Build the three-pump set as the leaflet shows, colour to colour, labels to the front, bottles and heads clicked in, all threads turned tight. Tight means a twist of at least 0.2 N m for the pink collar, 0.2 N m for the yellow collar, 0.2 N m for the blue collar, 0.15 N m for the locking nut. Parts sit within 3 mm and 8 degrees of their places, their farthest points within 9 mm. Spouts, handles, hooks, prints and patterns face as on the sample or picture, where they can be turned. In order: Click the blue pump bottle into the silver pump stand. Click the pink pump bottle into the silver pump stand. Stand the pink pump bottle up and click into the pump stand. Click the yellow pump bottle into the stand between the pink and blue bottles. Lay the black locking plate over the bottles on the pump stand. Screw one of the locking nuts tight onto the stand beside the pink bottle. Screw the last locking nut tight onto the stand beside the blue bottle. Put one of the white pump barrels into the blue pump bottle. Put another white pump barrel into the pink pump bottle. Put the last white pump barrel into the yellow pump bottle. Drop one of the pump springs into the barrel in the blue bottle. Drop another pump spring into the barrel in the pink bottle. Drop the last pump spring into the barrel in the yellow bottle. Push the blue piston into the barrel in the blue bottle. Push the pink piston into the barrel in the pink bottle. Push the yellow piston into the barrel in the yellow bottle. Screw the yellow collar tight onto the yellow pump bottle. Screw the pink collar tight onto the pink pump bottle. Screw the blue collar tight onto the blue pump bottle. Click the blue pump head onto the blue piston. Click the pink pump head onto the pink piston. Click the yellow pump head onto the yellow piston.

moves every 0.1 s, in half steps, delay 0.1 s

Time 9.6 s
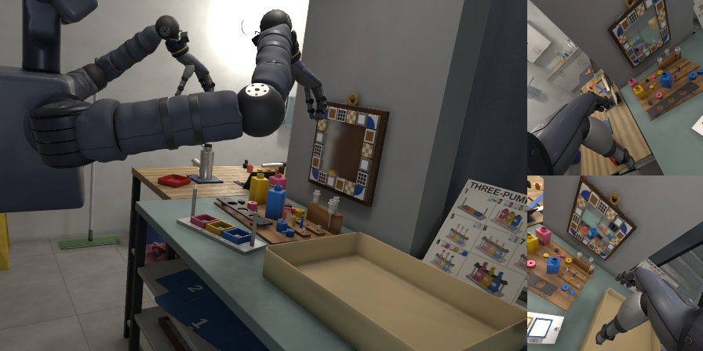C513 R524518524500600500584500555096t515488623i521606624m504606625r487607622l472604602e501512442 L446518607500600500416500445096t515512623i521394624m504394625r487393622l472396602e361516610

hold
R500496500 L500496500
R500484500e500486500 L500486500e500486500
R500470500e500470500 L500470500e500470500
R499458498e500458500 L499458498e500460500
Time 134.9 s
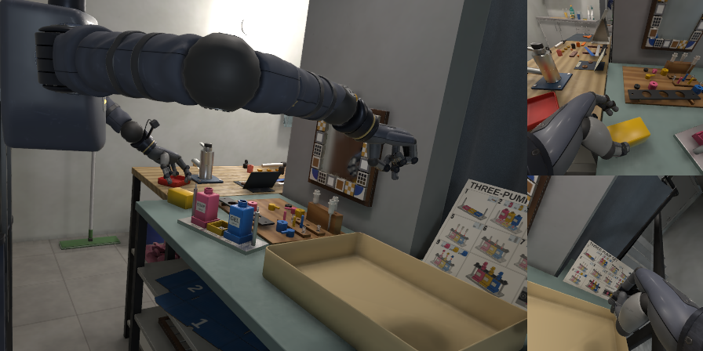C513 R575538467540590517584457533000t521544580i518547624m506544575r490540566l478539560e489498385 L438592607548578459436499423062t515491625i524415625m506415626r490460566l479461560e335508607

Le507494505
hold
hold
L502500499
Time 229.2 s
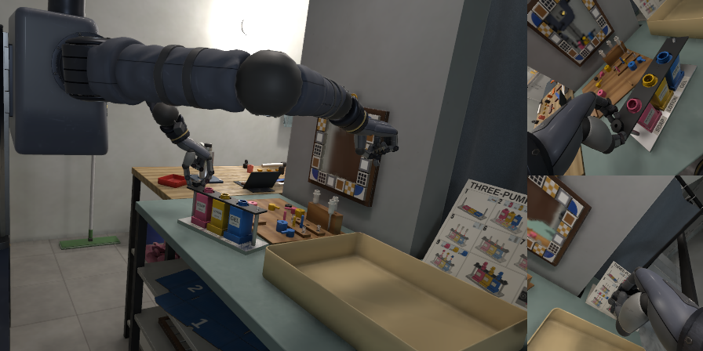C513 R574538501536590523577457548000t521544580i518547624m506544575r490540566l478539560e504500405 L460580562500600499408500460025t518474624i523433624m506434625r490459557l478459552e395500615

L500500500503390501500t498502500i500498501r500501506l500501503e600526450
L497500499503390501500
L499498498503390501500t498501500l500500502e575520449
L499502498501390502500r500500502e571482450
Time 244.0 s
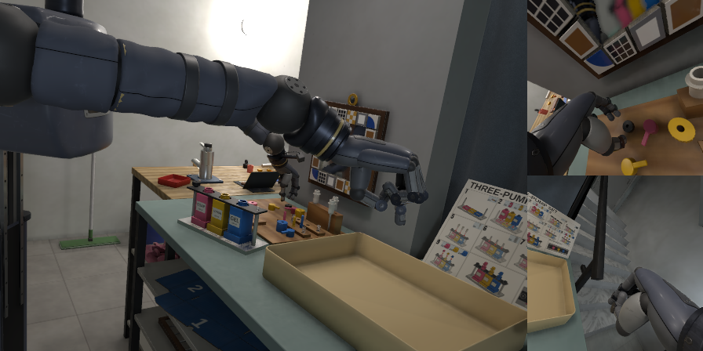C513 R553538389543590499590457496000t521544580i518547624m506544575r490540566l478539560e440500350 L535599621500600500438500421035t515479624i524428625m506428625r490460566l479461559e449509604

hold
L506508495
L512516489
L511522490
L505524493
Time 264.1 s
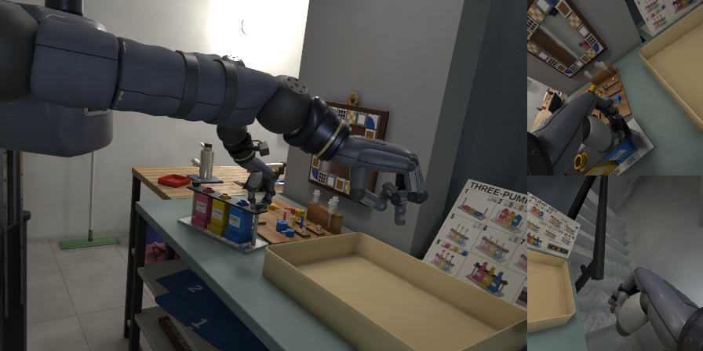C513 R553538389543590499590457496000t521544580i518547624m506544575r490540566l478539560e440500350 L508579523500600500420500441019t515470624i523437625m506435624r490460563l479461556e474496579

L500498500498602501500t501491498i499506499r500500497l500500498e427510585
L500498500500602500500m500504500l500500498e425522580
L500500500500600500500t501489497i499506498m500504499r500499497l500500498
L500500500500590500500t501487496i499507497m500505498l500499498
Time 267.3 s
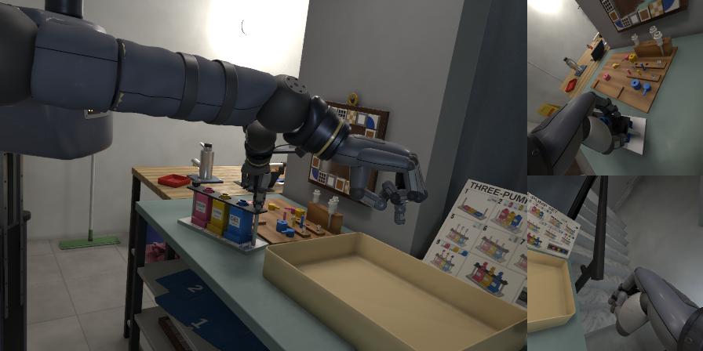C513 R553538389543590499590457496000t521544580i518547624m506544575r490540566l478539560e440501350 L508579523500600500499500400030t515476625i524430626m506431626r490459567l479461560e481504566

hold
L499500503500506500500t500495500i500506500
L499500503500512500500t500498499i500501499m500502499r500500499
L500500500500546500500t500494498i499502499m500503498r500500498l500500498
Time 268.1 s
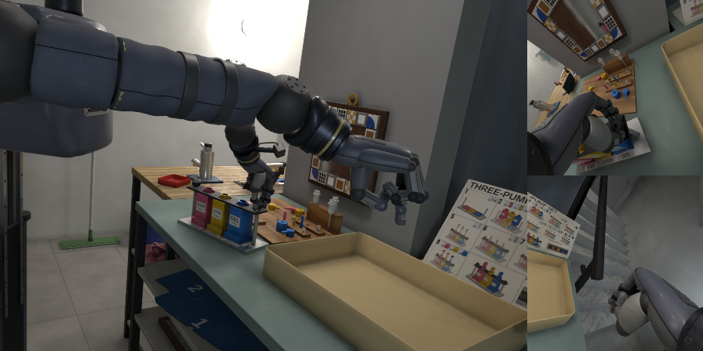C513 R553538389543590499590457495000t521544580i518547624m506544575r490540566l478539560e440500350 L508579523500600500439500421018t516470624i523437625m506437625r490460563l479461557e478499572

L501500502500600500500t499491498i499503499m500504499r500500497l500500498
L500498500500600500500t500490497i499504499m500504498r500500497l500500498
L500498500498602501500t500488497m500505498l500500498e430508582
L501500502498602501500r500499497l500499498e425518580
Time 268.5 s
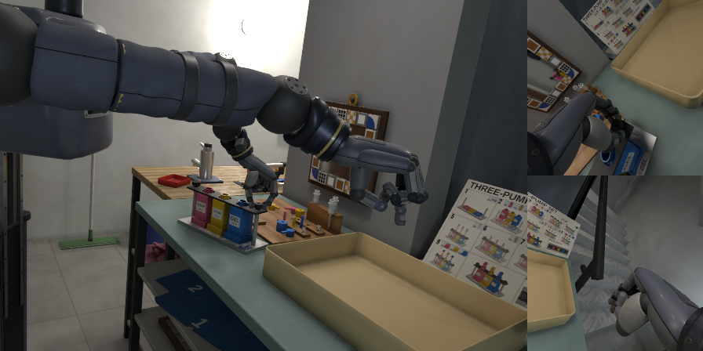C513 R553538389543590499590457496000t521544580i518547624m506544575r490540566l478539560e440500350 L508579523499600501401499484017t516470624i523437625m506437625r491460560l479461554e468495587

L501500502497600499500t500488497i500505499m500506498
L501500502499590498500t499488497r499499498l500499499
L500500500500578500500i499506499r499499499l500499499
L502500499498564501500e502448490
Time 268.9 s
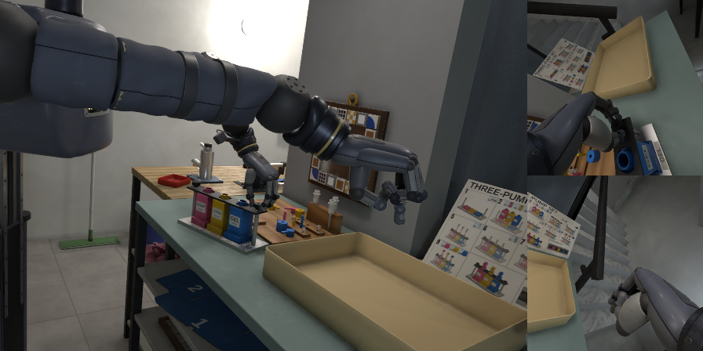C513 R553538389543590499590457496000t521544580i518547624m506544575r490540566l478539560e440500350 L507579523500600501415500552017t516469624i524437625m506437625r490459557l479460552e455495600

L504498500498536501500t499489497r500499499l500499499
L503498501t499492498i500503499m500504499r500499499l500499499
Lr500499499
Lm500503499
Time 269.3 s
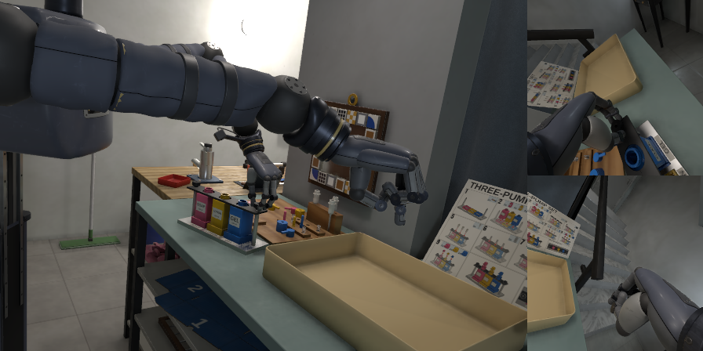C513 R553538389543590499590457496000t521544580i518547624m506544575r490540566l478539560e440500350 L508579523500600500428500570017t516470624i524438625m506437625r490458556l478458551e456488598

Lt499496499i500502500m500502500
L502500499500498500500t500499500i500501500m500501500
L501500497500486500500t500501500i500499500m500499500e491532514
L499502498500456500500t500502500i500497500m500497500e483570524
L498502501500430500500t500502500i500495500m500496500e490582516
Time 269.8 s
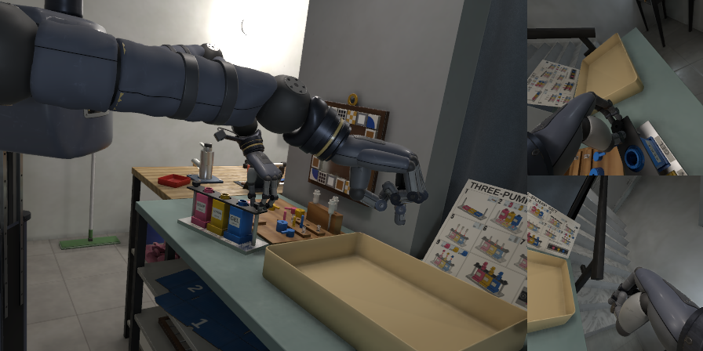C513 R553538389543590499590457496000t521544580i518547624m506544575r490540566l478539560e440500350 L508579523500600500426500567020t516472625i524438625m506437625r490457556l478458551e455491599

L501500502502412499500t500503500i500495500m500495500r500501501l500501501
L503498501502402499500i500496500r500502504l500501503
L501498497501398497500r500501504l500501503
L500500496501398497500m500499500r500501507l501502505e568522435
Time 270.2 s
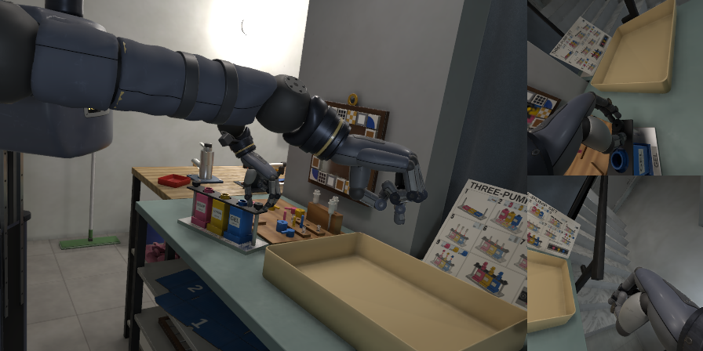C513 R553538389543590499590457496000t521544580i518547624m506544575r490540566l478539560e440500350 L508579523499600500401499512028t516475625i524432625m506432625r490459557l478459552e458504598

L499500498500398500500t499501500l500500504e570512423
L500500500501398502500r500501505l500500503
L500500500503398501500r500500502l500500502e554524422
L497502499503398501500r500500502e547516426
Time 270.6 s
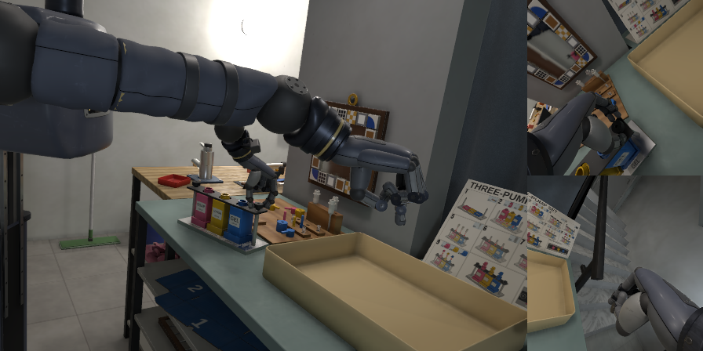C513 R553538389543590499590457496000t521544580i518547624m506544575r490540566l478539560e440500350 L508579523500600499415500447030t515476625i524431625m506431625r490460564l478460557e471509584

L497502499501398502500r500500501l501500501e542490429
L499500498501398502500l501500501e538462430
L499498498503428501500e526460450
L500498500503468501500
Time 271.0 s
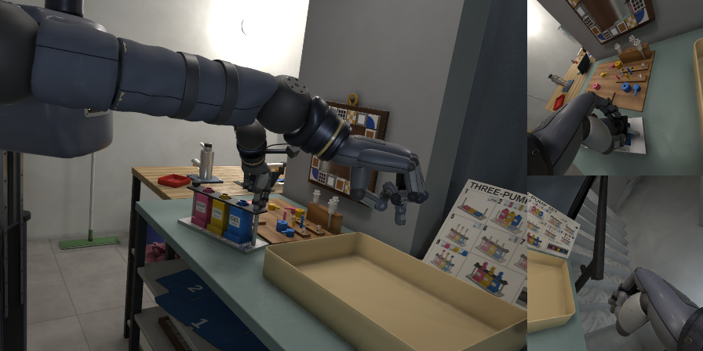C513 R553538389543590499590457495000t521544580i518547624m506544575r490540566l478539560e440500350 L508580523500600499484500401030t515476625i524431625m506431625r490460566l479460558e480507569

Ll500501501
hold
hold
hold
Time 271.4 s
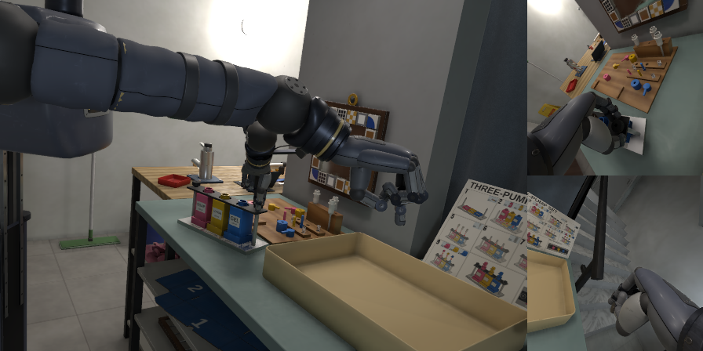C513 R553538389543590499590457496000t521544580i518547624m506544575r490540566l478539560e440500350 L508579523500600501499501400030t515476625i524431625m506431625r490460566l479461559e481505566

L499500498500504500500t500494500i500505500m500505500e502488499
Le503484496
L498498501500506500500t500494500i500505500m500505500e501482497
L498498501500512500500t500496499i499502500m500502499e500480500
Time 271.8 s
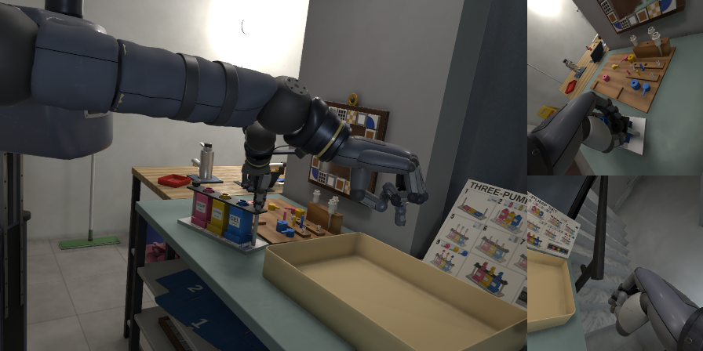C513 R553539389543590499590457496000t521544580i518547624m506544575r490540566l478539560e440500350 L508579523500600501497501400022t515472625i524435625m506434626r490460566l479461560e481503566

L500500500498546501500t501491497i499504499m500504498r500500498l500499498
L500500500498582501500t501486496i499506498m500506498r500500497l501500497
L498498501500598500500m500506498r500500497l501499497
L499498503499600498500i499507498m500506498r500500497l501499497
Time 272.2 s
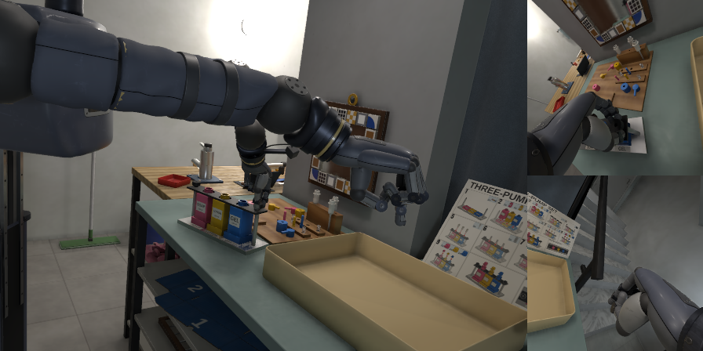C513 R553539389543590499590457495000t521544580i518547624m506544575r490540566l478539560e440500350 L508579523499600500464500407017t516469624i523437625m506436625r490460565l479461558e480499569

L501500502500600500500t500487496r500500497
L500500500500600500500i499506498r500500497l500500498e451480571
L500500500498602501500t499488496r500500497l500500498e438494580
L500498500498602501500e427512585
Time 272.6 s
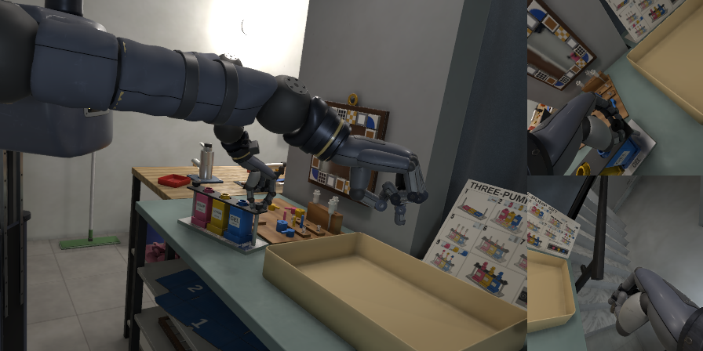C513 R553538389543590499590457496000t521544580i518547624m506544575r490540566l478539560e440500350 L508579523500600501410500457017t516469624i523437625m506437625r490460561l479460555e471495582

L500498500500602500500t500489497i499505499m500505498r500499497l500499498e425522580
L500500500499600498500t500488497l500499498
L500500500497590499500
L499500498498578501500r499499499l500499499
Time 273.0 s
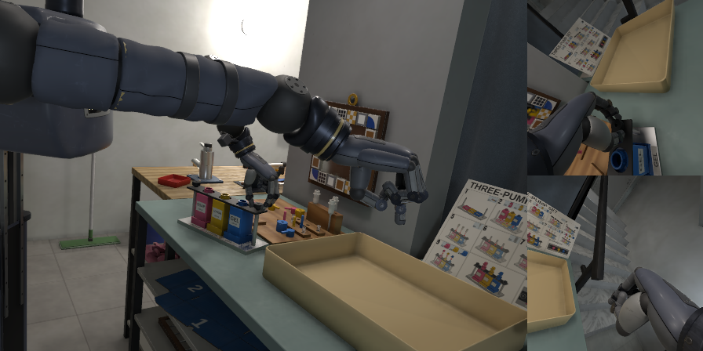C513 R553538389543590499590457496000t521544580i518547624m506544575r490540566l478539560e440500350 L508579523500600501405499531017t515469624i523437625m506437625r490459558l479459552e457497598

L501500497498564501500t500490497e501454493
L502498499500536500500t500491497r500499499
L502498499500512500500t500491498i500504499m500504499r500499499
Lr500498499
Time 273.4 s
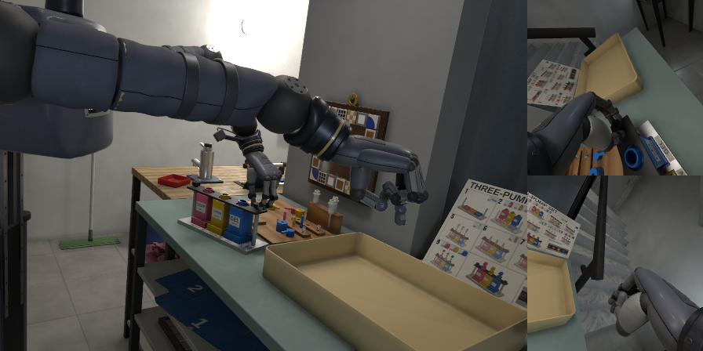C513 R553538389543590499590457496000t521544580i518547624m506544575r490540566l478539560e440500350 L508579523500600501428499569017t515470624i523437625m506437625r490458557l478458551e455490599

Li500503499
Lt500493498i500502499m500502499
L499500498500496500500t500499500i500501500m500501500r500501500
L499500498500486500500t500501500i500499500m500499500e492528511
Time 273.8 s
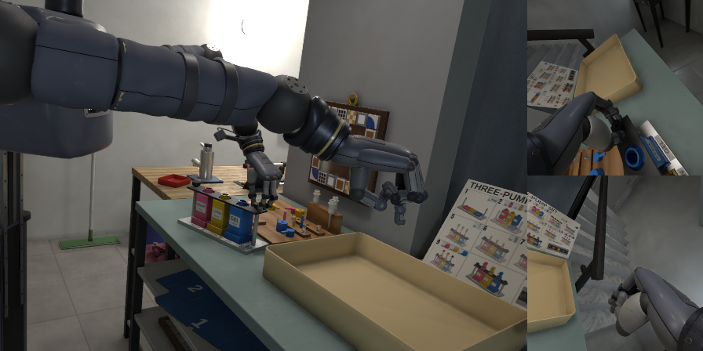C513 R553538389543590499590457496000t521544580i518547624m506544575r490540566l478539560e440500350 L508579523500600500429500570018t515470625i524437625m506437625r490457556l478458551e455489598

L498500496500456500500t500502500i500498500m500498500e484568522
L498502501500428500500t500503500i500496500m500496500e493582513
L501500502501408497500t501504500i500495500m500495500r500500501l500500501
L503498501501400497500i500496500m500495500r500500503l501502503
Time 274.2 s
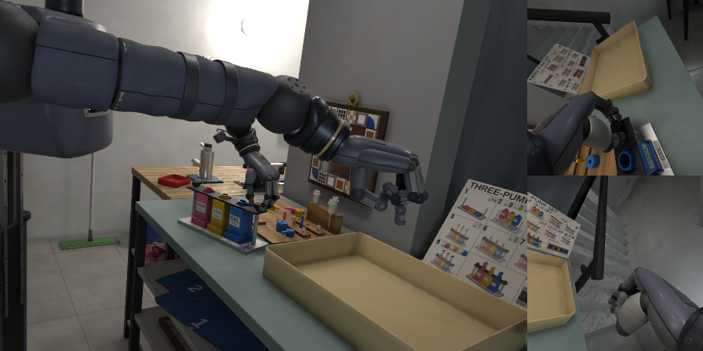C513 R553538389543590499590457496000t521544580i518547624m506544575r490540566l478539560e440500350 L507579522499600500415499552022t514473625i524436625m506435625r490458556l478458551e453501601

L501498497499398498500i500497500m500497500r500501504l500501503
L501500497500398500500m500499500r500502507l500502505e569520433
L500500500503396501500r500501505l500501503e574510421
L501500502503396501500r500500504l500500503
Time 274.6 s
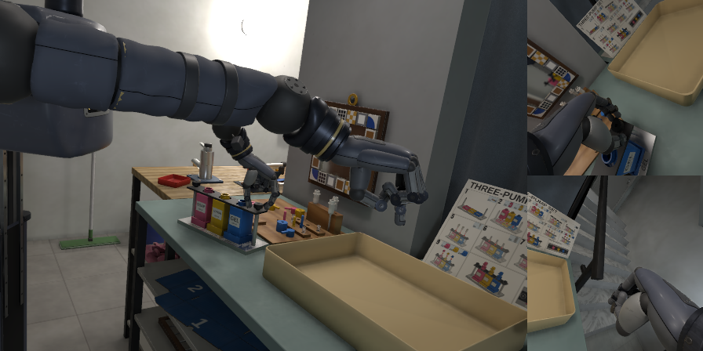C513 R553539389543590499590457495000t521544580i518547624m506544575r490540566l478539560e440500350 L508579523500600499404500472031t515476625i524431625m506430625r490459561l478460555e464508592

L500500500503398501500r500500502l501500502e554520422
L499500498503398501500r500500502e547508426
L497500499503398501500e544476425
L497500499501400502500l500500501e538454430
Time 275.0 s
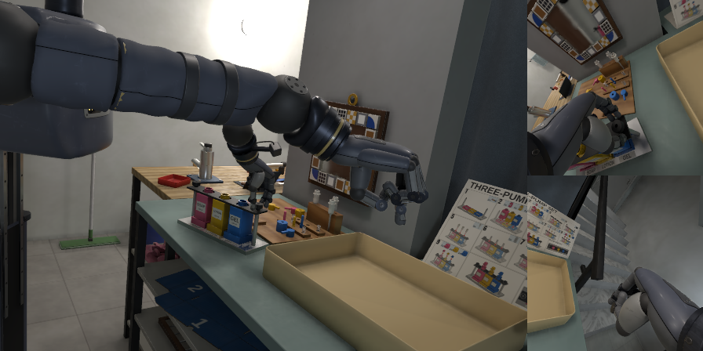C513 R553538389543590499590457496000t521544580i518547624m506544575r490540566l478539560e440500350 L508579523500600500450500413031t515476625i524431625m506430625r490460565l479460558e476511576

L500498500500432500500e522458457
L502498499500472500500
hold
hold
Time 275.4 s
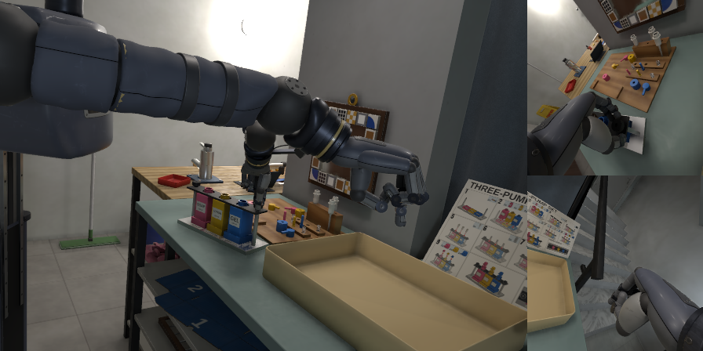C513 R553539389543590499590457495000t521544580i518547624m506544575r490540566l478539560e440500350 L508579522500600500498500400031t515476625i524431625m506430625r490459566l478461559e481504566

L499500503
hold
Lt500494500i500504500m500505500
L500500500500502500500
